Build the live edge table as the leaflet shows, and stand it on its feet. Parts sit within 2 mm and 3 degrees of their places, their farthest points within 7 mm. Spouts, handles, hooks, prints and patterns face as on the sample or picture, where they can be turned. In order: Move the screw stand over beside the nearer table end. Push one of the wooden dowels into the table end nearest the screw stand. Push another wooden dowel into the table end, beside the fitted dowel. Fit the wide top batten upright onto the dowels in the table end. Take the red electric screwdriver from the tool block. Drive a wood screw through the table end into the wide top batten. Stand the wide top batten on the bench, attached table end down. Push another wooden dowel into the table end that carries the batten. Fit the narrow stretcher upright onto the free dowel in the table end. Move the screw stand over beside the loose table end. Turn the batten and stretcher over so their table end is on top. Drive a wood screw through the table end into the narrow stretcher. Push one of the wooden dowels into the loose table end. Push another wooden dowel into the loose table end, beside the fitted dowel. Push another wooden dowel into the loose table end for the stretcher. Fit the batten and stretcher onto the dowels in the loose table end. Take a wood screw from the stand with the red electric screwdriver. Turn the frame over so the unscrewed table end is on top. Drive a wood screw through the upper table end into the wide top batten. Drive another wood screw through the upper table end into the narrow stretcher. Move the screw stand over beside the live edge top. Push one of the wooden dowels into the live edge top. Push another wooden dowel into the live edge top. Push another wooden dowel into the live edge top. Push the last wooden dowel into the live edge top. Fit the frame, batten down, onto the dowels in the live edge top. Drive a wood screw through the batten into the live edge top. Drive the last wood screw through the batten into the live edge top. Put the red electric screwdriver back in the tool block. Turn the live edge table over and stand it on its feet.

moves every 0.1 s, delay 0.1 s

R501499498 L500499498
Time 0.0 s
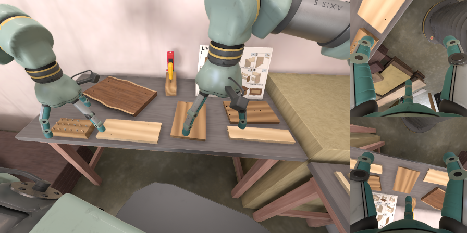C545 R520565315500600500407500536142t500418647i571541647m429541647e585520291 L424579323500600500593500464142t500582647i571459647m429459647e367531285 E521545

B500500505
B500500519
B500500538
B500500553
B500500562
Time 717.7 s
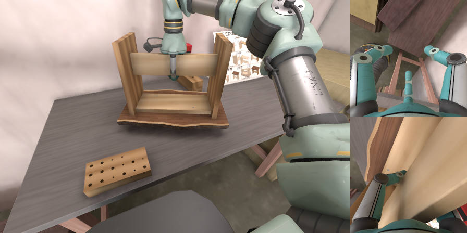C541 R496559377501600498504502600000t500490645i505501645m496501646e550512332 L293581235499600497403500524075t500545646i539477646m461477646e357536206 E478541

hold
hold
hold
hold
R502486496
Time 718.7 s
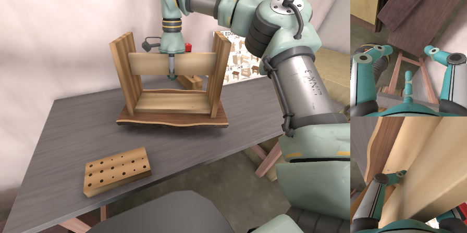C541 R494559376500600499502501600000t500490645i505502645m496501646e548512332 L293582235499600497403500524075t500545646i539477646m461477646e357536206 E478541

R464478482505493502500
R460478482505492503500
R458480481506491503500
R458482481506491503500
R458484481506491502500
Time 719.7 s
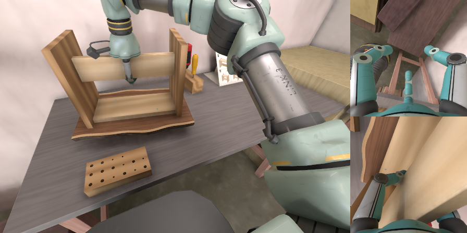C541 R453556362493598517474482595000t500490645i505501645m496500646e523510327 L293582235499600497403500524075t500545646i539477646m461477646e357536206 E478541

R461485480507491502500
R466484480509492503500
R474483480511494504500
R484483481514496505500e496500497
R495482482517498506500e507498501
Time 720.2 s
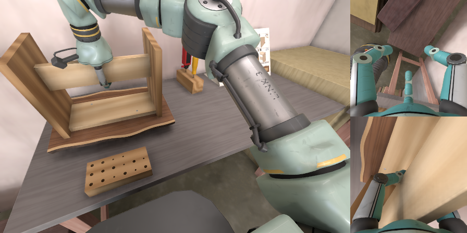C541 R437556355488595529465469588000t500489645i506499644m496499646e514510323 L294582235499600497403500524075t500545646i539477646m461477646e358536206 E478541

R504483482519499507500e515495503
R508483482519499508500i463483460e517489500
R508485483517500508500e514489499
R507487484515500507500t500535474e509491498
R505489487513500506500m540482456e505494498
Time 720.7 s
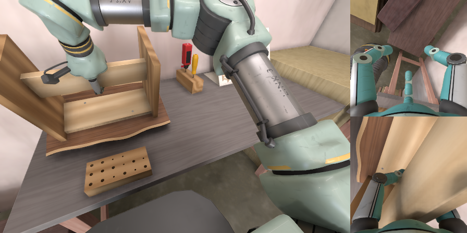C541 R438555350480585549468447579001t500486646i505497644m496497645e521508325 L293582235499600497403500524075t500545646i539477646m461477646e357536206 E478541

R505492489511500505500e503496499
R505492492508499504500e501497499
R504489494506499503500e500497498
Re499498498
R503489497e498498498
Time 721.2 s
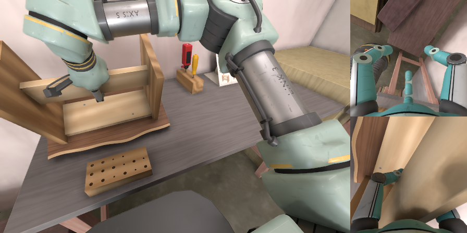C541 R439557347476580556469440573003t500485646i505495644m496495645e523508326 L293582235499600497403500524075t500545646i539477646m461477646e358536207 E478541

Re498498498 L504497498
Re498497498
Re498498498
Re498498498
Re498498498
R504490495505500503500e498497498
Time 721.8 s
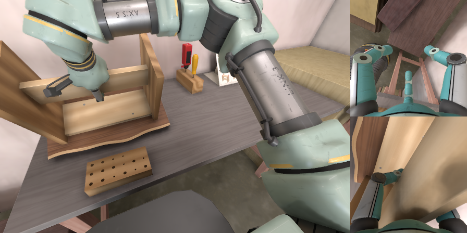C541 R439557348477580555469440574003t500485646i505496644m496495645e523508326 L294582235499600497403500524075t500545646i539477646m461477646e358536206 E478541

R505492492506500503500e499497498
R506494489507500504500e500497498
R507495486508500504500e500496498
R508496485508500504500e500496497
R509497483508500504500e499495497
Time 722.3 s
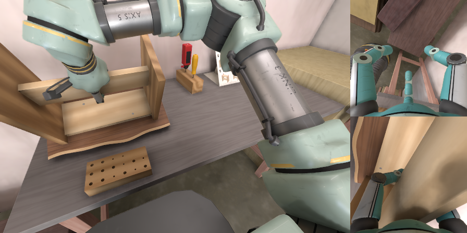C541 R440556344475576560471435570002t500485646i505496644m496496645e524506326 L293582235499600498403500524075t500545646i539477646m461477646e357537207 E478541

R509503484508500504500e499495496
R509503483507500503500e498494496
R509503482506500503500e497496496
R510504482506500503500e496497496
R510504482506500502500e496497496
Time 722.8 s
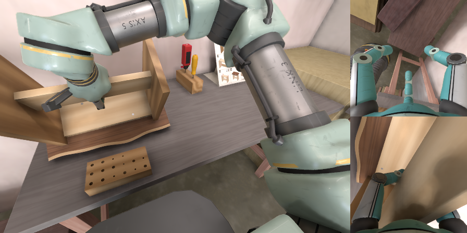C541 R442556339472570566473428565000t500487646i505497644m496497645e524503324 L293582236499600498403500524075t500545646i539477646m461477646e357537207 E478541

R510504481505500502500t500535475m540482455e495496495
R510503481505501502500m540481454e494496495
R511503481504501502500i463484460e494496495
R510503480504500501500t500533476e493496495
R510503480504500501500e493495494
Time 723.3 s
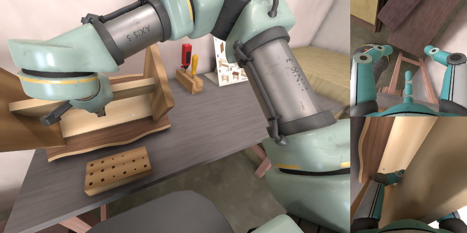C541 R445556333470564570476423560000t500488645i505498644m497498646e523500321 L293582236499600497403500524075t500545646i539477646m461477646e357536207 E478541

R511503480504500501500e492495493
R511503480504500501500e492495493
R511503480504501501500e491495492
R511503481504501501500e490495491
R511502481504501501500e489495491
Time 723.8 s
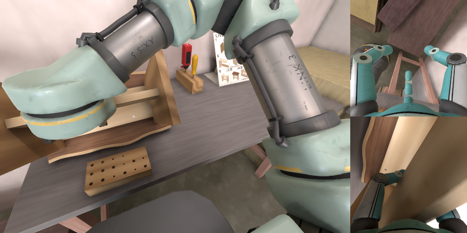C541 R447557326467557575478418553000t500488646i505497644m497498646e520497317 L293582236499600497403500524075t500545646i539477646m461477646e357537207 E478541

R511502481504500501500t500534474i463485461m539482455e489495491
R510501481504500501500e488495490
R510500482503501501500t500535474e489495490
R509498485502501501500e492496492
R508498488501501500500e494498495
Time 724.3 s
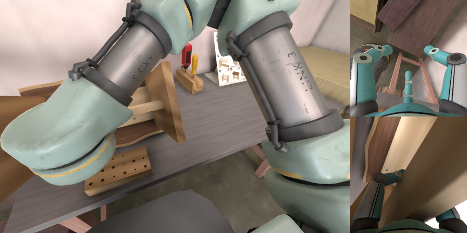C541 R450559320466550580481413546000t500487646i505497644m497498646e515494312 L293582236499600497403500524075t500545646i539477646m461477646e357536207 E478541

R507498491e496500497
Re498501499
hold
hold
hold
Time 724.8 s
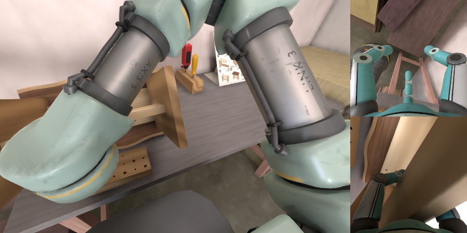C541 R451559318466548580482413545000t500487646i505497644m497497646e514493311 L293582236499600497403500524075t500545646i539477646m461477646e357536207 E478541

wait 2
L507498502500497498500t500509500i507496500m493496500
L511498506501492496500t500517500i515492500m486492500
L518497514501485492500t500524500i521488500m479488500
L525496520501479489500t500523500i521488500m480488500
L533494528501473485500
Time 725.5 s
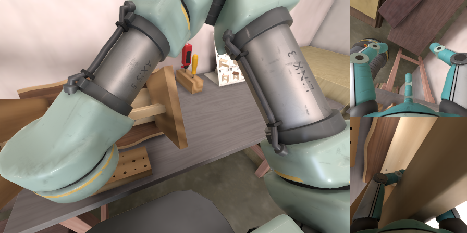C541 R451559318466548580482413545000t500487646i505497644m497497646e514493311 L298582241508600499401508508120t500569647i559466647m442466647e358535212 E478541

L538494532501468482500
L541494535500466480500i502499500
L542495536499466479500
L543495536497467478500m499500500
L543496535494467477500
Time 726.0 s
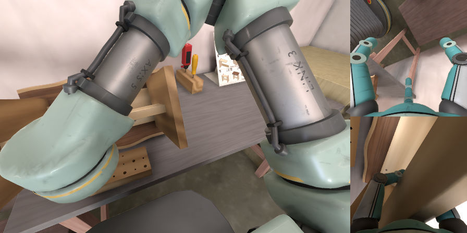C541 R451559318465549580482413545000t500487646i505497644m497497646e514493311 L316580258537592510417537458135t500576646i566462647m435462647e358536222 E478541

L543496535492468476500
L543496535490469475500
L543495535489471475500e500511512
L542496534488473475500e499513508
L542496534486474474500e500515506
